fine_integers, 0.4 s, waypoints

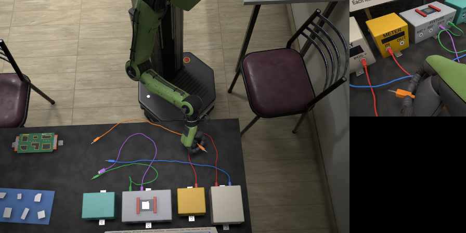R 488 -360 71, 52 23 -82, -2 -96 -28, 1, tips 18 34 106, 19 56 109, 7 45 63, -10 43 55. Base. Camera 711 -725 1471, -27 26 -93, 73 68 -2
48810,-36036,7134,-27613,1407,-7747,115,1784,3416,10643,1851,5571,10851,667,4490,6262,-1014,4291,5522,0,0,0

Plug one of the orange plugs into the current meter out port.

49431,-43903,5465,-26744,7888,-8812,51,1895,4433,10134,2049,4581,10242,668,4470,6238,-1010,4251,5532,2,0,-1
